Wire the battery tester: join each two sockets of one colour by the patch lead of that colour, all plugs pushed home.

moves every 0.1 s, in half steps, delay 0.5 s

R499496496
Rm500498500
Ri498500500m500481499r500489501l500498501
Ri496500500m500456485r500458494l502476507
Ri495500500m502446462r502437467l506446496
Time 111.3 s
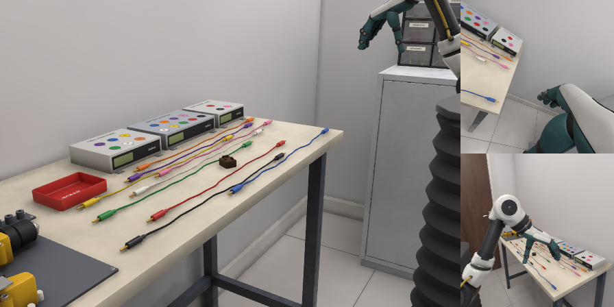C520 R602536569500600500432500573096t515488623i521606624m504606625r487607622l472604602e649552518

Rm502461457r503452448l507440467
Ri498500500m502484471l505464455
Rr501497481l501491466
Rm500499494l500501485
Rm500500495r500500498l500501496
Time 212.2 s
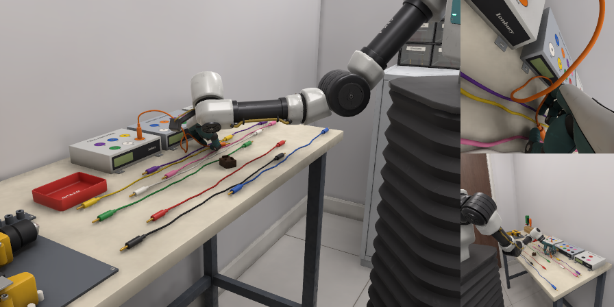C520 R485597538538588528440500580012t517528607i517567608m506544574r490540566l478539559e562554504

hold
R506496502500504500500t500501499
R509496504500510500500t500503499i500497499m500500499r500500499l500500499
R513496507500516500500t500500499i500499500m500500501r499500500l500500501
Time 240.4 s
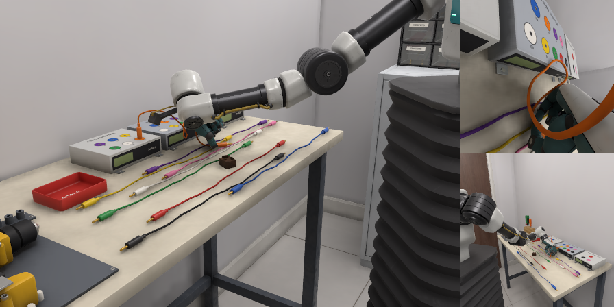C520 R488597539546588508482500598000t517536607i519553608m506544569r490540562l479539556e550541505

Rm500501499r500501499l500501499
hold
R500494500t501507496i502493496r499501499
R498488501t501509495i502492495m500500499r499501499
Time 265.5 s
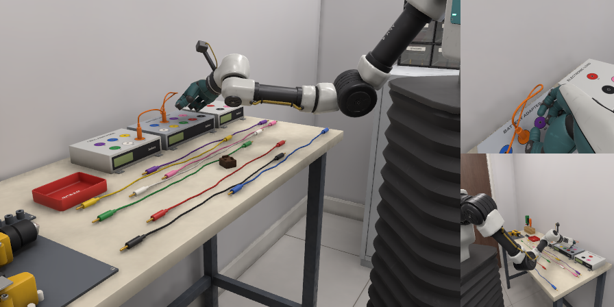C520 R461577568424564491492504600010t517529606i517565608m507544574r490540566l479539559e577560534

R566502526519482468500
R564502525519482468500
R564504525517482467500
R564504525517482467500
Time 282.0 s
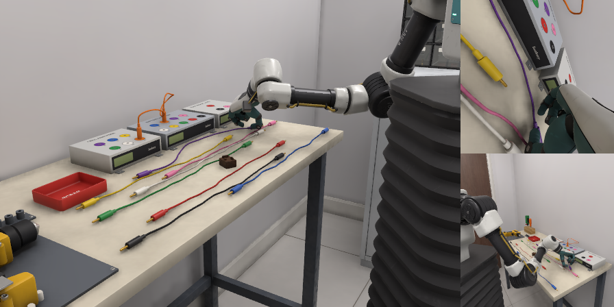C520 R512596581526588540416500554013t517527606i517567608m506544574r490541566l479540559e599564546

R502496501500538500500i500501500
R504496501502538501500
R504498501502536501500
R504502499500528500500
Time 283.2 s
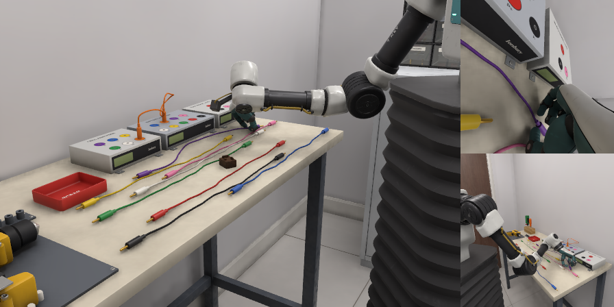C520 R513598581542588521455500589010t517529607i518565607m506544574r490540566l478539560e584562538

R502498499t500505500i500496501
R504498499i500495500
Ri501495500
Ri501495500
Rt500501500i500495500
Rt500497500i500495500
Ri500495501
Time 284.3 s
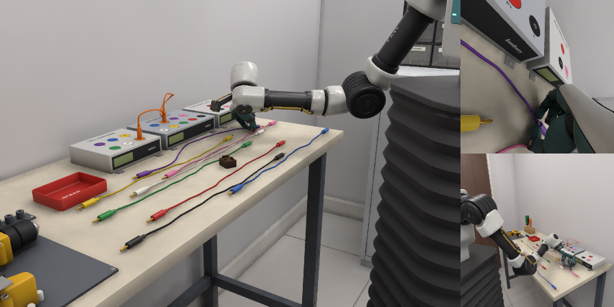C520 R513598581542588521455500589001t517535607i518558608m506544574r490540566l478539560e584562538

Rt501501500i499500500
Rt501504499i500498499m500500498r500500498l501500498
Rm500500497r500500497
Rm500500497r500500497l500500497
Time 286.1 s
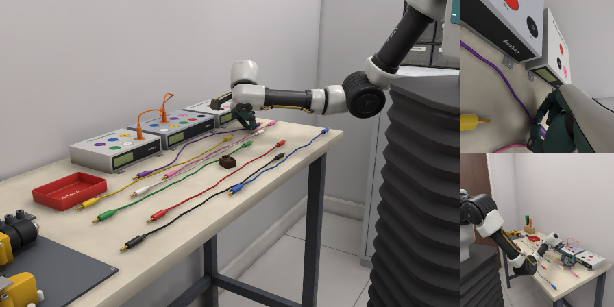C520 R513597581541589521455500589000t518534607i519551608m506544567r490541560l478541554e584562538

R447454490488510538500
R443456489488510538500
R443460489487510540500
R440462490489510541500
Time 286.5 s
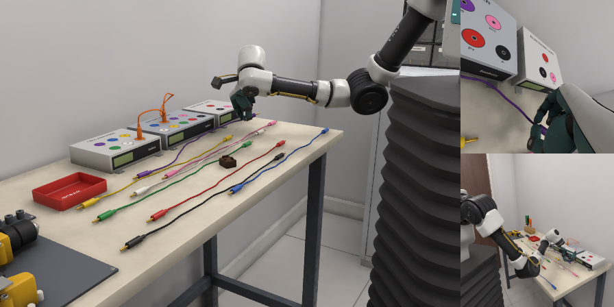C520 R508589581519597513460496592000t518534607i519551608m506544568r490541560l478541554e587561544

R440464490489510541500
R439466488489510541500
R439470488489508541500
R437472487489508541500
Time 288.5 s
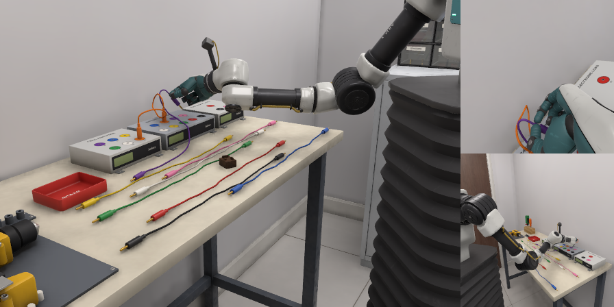C520 R455571573409541494496507600000t518534606i519551608m506544568r490541561l478541554e577559537

hold
R504494499
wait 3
R507492498
R511488499501500498500
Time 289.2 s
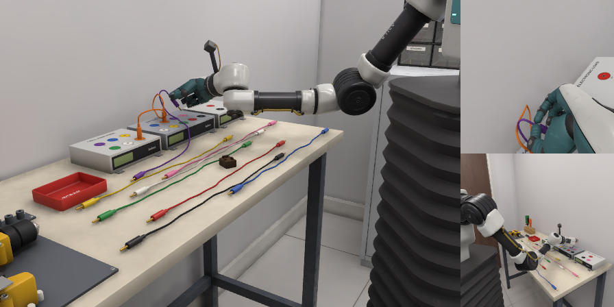C520 R455571573408539494497507600000t518534606i519551608m506544568r490541561l478541554e578560537

R518486501507494487500
R525486500515486475500
R531492502521482468500
R537498501521482466500
R543502503521482468500
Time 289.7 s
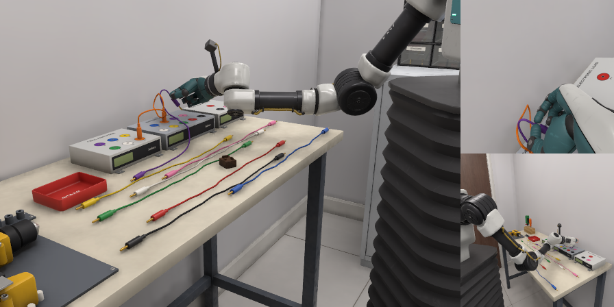C520 R455570573408539494497507600000t518534606i519551608m506544568r490541561l478541554e578560537

R549504503519482466500
R553510504519482466500
R555514502521482466500
R557518503521482466500
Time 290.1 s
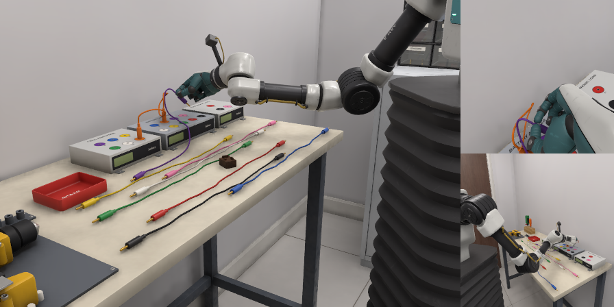C520 R460570573416554491488498599000t518534606i519551608m506544568r490541561l478541554e581560540

R557518503521482466500
R555518502519482466500
R555522502519482466500
R553522502521484468500
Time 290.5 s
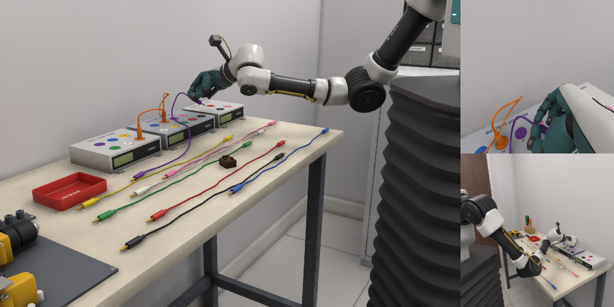C520 R470572574432572490475489596000t518534606i519551608m506544568r490541561l478541554e587560546

R553524502521484468500
R554526500521482466500
R551528501519482466500
R549528501519482466500
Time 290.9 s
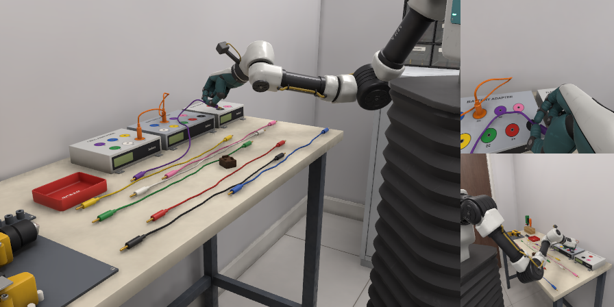C520 R482577575451587494460484590000t518534607i519551608m506544568r490541561l478541554e593560551

R546528500519482466500
R540528498521482466500
R535526499521482468500
R532526498521484466500
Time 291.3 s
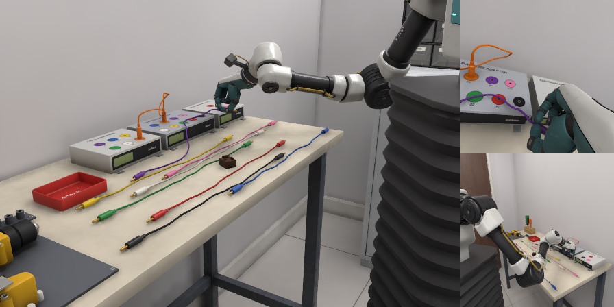C520 R493583576472596503446482582000t518534607i519551608m506544568r490541561l478541554e599560554

R525524498521484466500
R518524496519482466500
R514522495519482466500
R507520496519482466500
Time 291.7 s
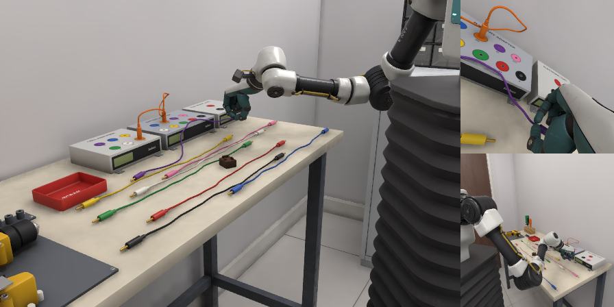C520 R502590577493599514433485573000t518534607i519551608m506544568r490541561l478541554e602561553

R503516495520484470500
R501508496513490481500
R501500496506496491500
R501496498
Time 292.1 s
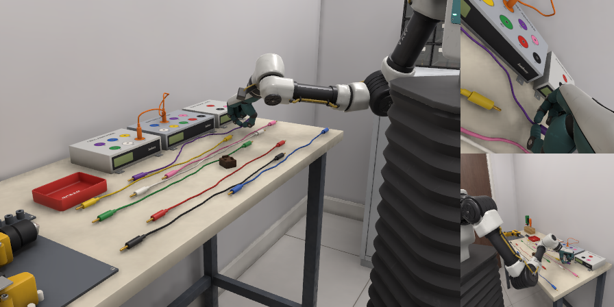C520 R508595577513595528422492563000t518534607i519551608m506544568r490541561l478541554e600563548

hold
hold
hold
hold
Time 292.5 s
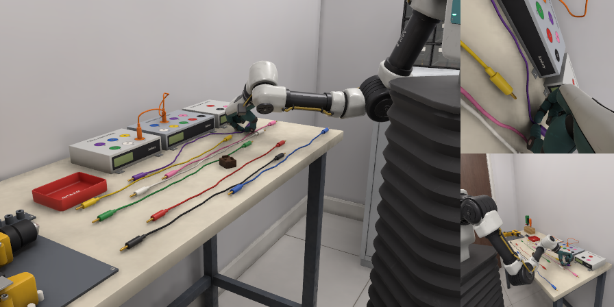C520 R509598577526588539416500555000t518534607i519551608m506544568r490541561l478541554e596565541

R501498498
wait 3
Rt499500500i500498499
Rt501500500i500499500
Rt500498500i500502500
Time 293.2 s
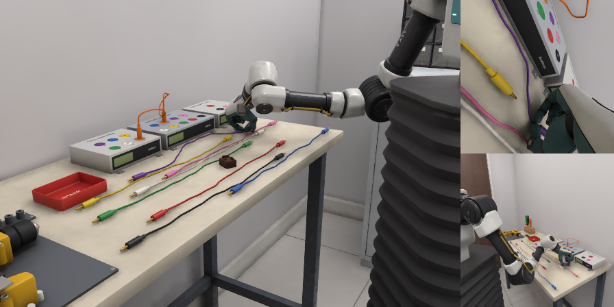C520 R509598577526588540416500555000t518534607i519551608m506544568r490541561l478541554e596565540

Rt500495501i499505500
Rt499490500i498516500m500500502r500500501l500500501
Rt499494499i498513500r500500502l501499503
Rt500500499m500500502l501498503
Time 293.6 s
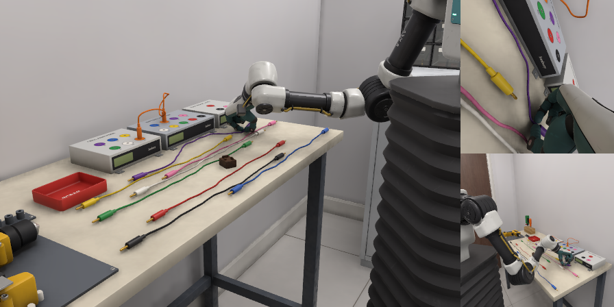C520 R509598577526588539416500555000t518533607i519551608m506544568r490541561l478541554e596565540

Rm500500504r500500502l501499503
Rt500502500r500500502l500500502
Rm500500503
R501494498r500500502l500500501
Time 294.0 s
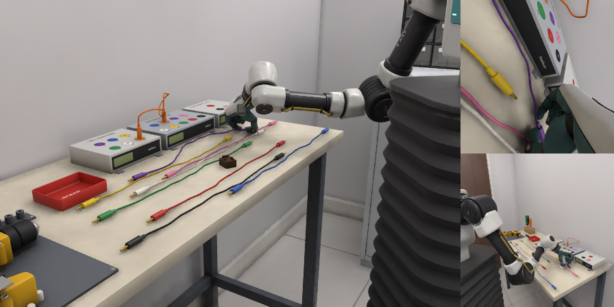C520 R509598577526588539416500555012t518526607i518562608m506544569r490541561l478540555e596565540

R501490498l500500501
R501488498r500499501
hold
hold
hold
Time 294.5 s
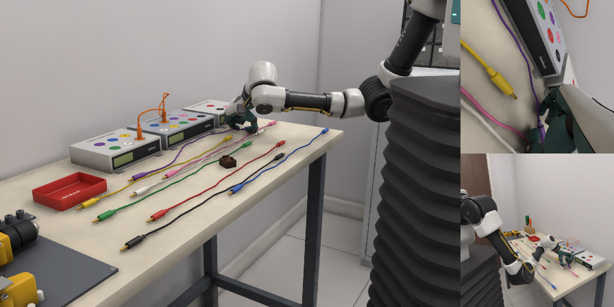C520 R509598577526588539416500555012t517528606i517566608m506544573r490541564l479539559e596565540

R500494500500508500500t500502499i500498499
R499494502500518500500t500503499i500497499m500500497r500500498l500500498
R498494506500530500500t500501500i500499500m499500500r499500500l501500500
R498496508500538500500t500502499i500498499m500500498r500500498l500500499
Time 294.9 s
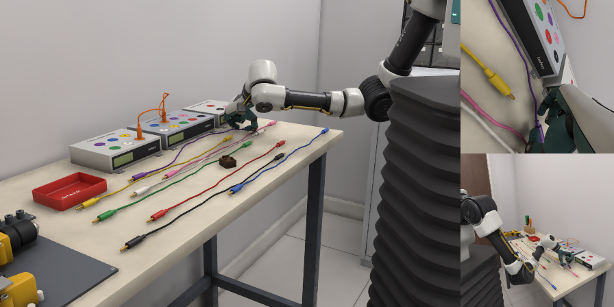C520 R509597577526588539416500555012t517528606i517566608m506544574r490540566l479539559e595565541

R498496508500542500500t500499501i500500501m500500502r500500501l500500501
R500498508500542500500t500499501
R500500506500536500500
R501502504502528501500r500500501
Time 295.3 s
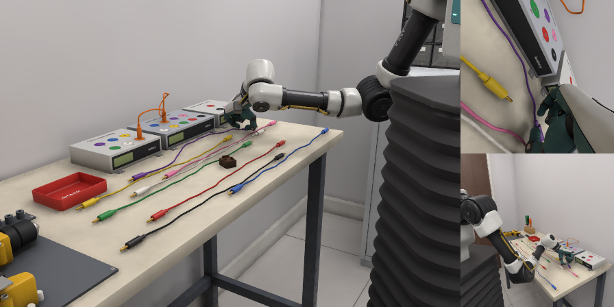C520 R509596577529588537421500561009t517530606i518564607m506544572r490540565l479539558e594565540

R502506501502516501500
R502506501
R502502499
hold
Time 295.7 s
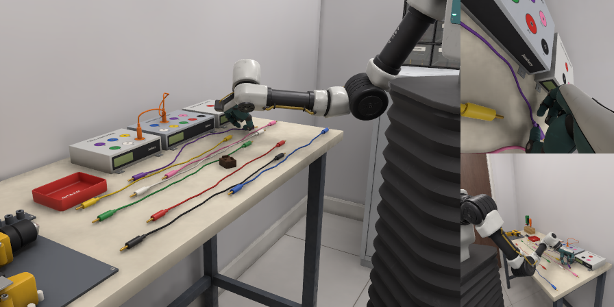C520 R508596579538588527441501580009t517529606i518564608m506543574r490540565l479539559e585563537

R502498499i500501500
hold
hold
R503498497t500505500i500495500
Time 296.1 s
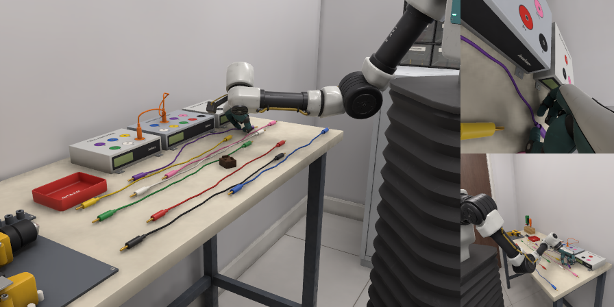C520 R509598579541588524449500586009t517529607i518564608m506543574r490540566l479539559e581562535

R503498495
hold
Rt500502500i500495500
hold
Rt500502500i500495500
Rt500502500i500495501
Rt500502500
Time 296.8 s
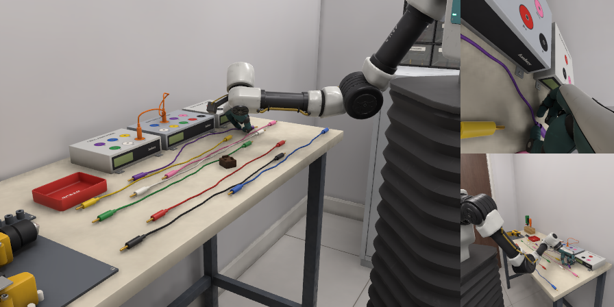C520 R509598579540588524449500586005t517533607i518561608m506543574r490540566l479539559e581562535

Rt500498500i500499500
Rt501501498i501498498m500500499r500500499l500500499
Rt501503497i501497497m500500497r500500497l501500497
hold
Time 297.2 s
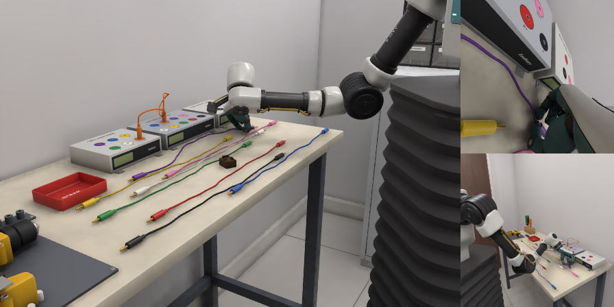C520 R509598579540588524449500586000t517535607i519557608m506543574r490540566l479539559e581562535

Rt500503499i500497499m500500497r500500497l501500497
R501496498t500502500m500500497r500500497
Ri500498500m500500497r500500497l500500498
Rm500500497r500501498l500501498
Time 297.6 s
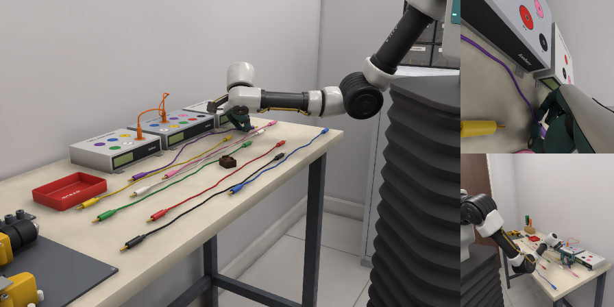C520 R509598579540588524449500586000t517535606i519555608m506543574r490540566l479539559e581562535

Rl500501499
Rt500501499
R502496499t500502499
R501490498r499501500
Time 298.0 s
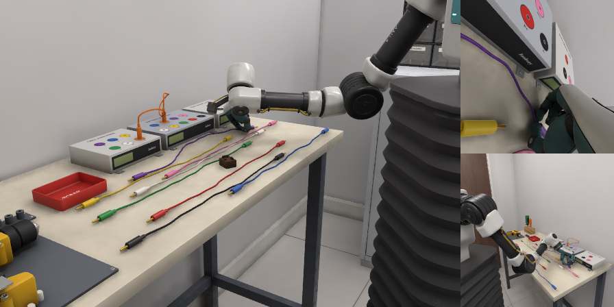C520 R509598579540588524449500586000t518536606i519554607m506544570r490540562l479539556e581562535

R501482498499502502500t500503499i500497499r499501499
R496470499494504515500m500501499l500501499
R492464498490508528500
R486460498488510538500t501504498i501497498m500500499r500501499
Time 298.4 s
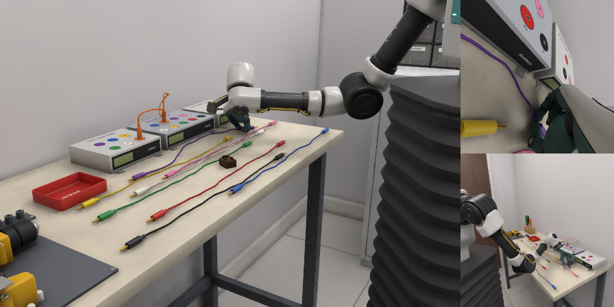C520 R509598579540588524449500586000t518536606i519554607m506544567r491541560l479540554e581562535

R480458497485512540500m500500499
R470454496485512540500
R462452494486512538500
R455454492488512538500
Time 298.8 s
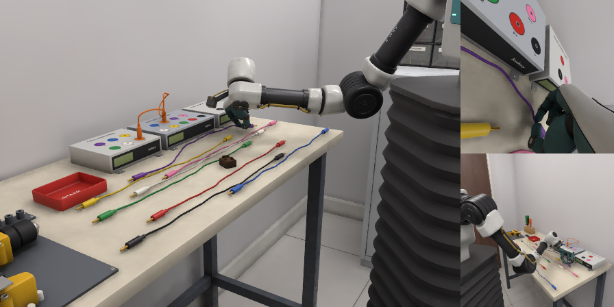C520 R508595579535591521450499587000t517536606i519554608m506544567r490541559l478541553e582562536

R450454493487512540500
R446458492485510540500
R444460491485510540500
R445462490487510540500
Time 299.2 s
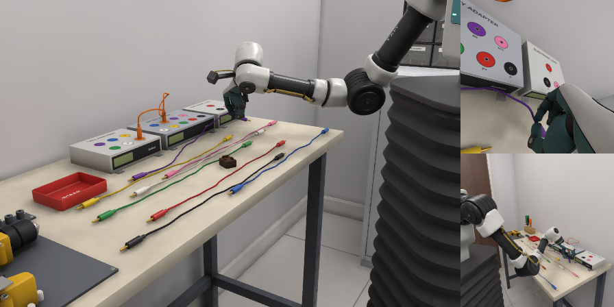C520 R502587578511599511458495591000t518536606i519554608m507544565r490542559l478541553e585561542

R445464490487512540500
R443468489487512540500
R440470490485512540500
R440474490485512540500
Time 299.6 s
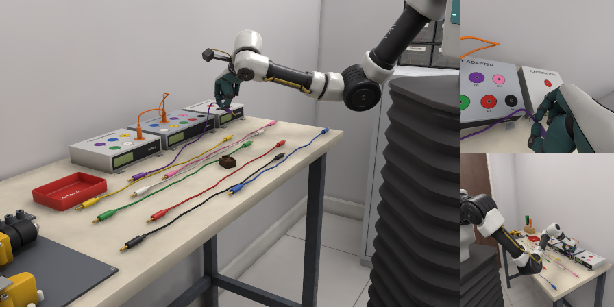C520 R491580576486599501467494594000t518536606i519554608m507544565r490542559l478541553e583559545

R442476491488512538500
R447480490488510538500i500496498r500500499
R451486489487510540500t500503499
R455490490487512540500
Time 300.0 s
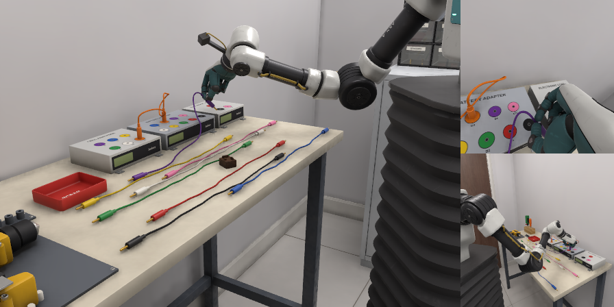C520 R478573575460592495476494597000t518536606i519554608m507544565r490542559l478541553e580558545

R459494491487512540500t500504498
R467500493487512540500m500500499l500500499
R475508493487510540500
R485514496485512540500
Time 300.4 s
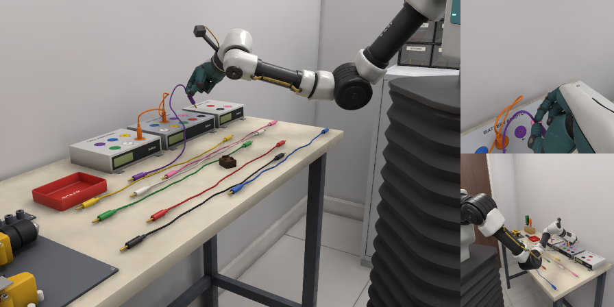C520 R466569573438578491484498599000t518536606i519554608m507544565r490542558l478541553e577557542

R493514496486510538500t501504499l501500500
R499508498491508527500m500500501
hold
R502496499
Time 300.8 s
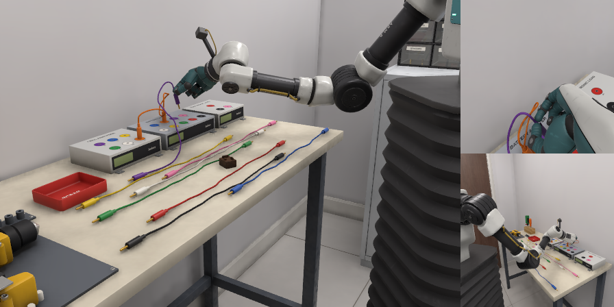C520 R457568572419557491492504600000t517536606i519553608m507544565r490542558l478541552e576558538

hold
hold
hold
hold
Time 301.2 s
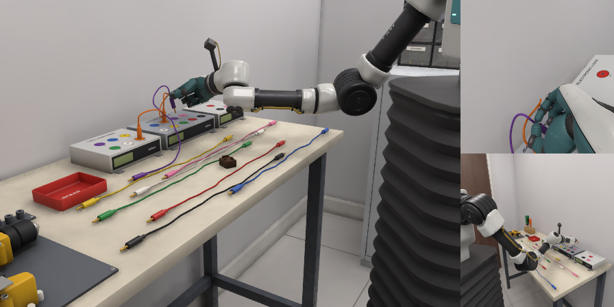C520 R455570571408538493496510599000t518536607i519553608m507544565r490542558l479541552e578560536

R504496499
hold
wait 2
R505490497
R509484498502498499500
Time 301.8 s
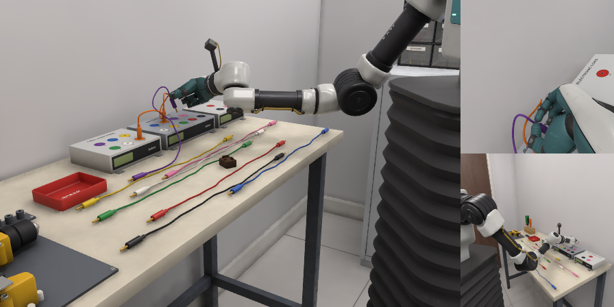C520 R455570571408538493496510599000t518536607i519553608m507544565r490542558l479541552e578560536

R518482501507492487500
R526482503514484477500
R536486503518480472500
R543492503520478470500
R551496503520478470500
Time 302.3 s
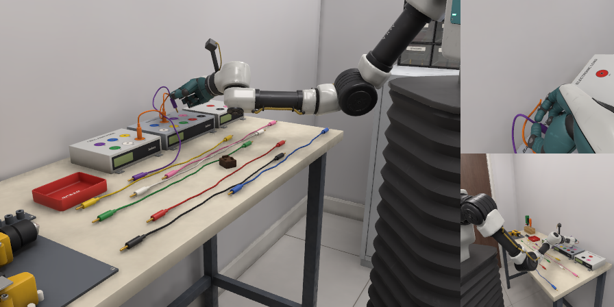C520 R455570571408538493496510599000t518536607i519553608m507544565r490542558l479541552e578560537

R555500502521478468500
R559506503521478468500
R561510504521478468500
R563514504520480470500
